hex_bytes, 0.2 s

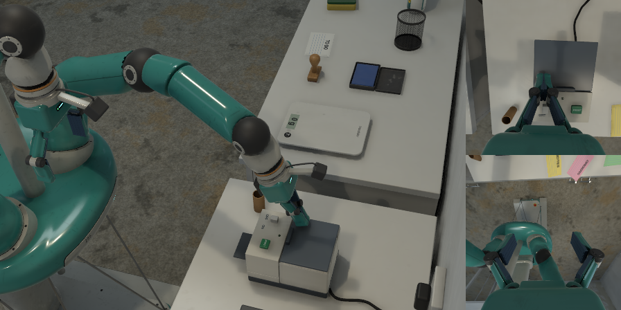R -322 654 690, 0 100 0, -32 0 -95, 96. L 62 976 802, 39 91 -13, -32 0 -95, 0. Camera 1094, -6 70 72, 100 8 0

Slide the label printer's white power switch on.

8008008008008008000007DA7DE7A17FF7C37FFFFF
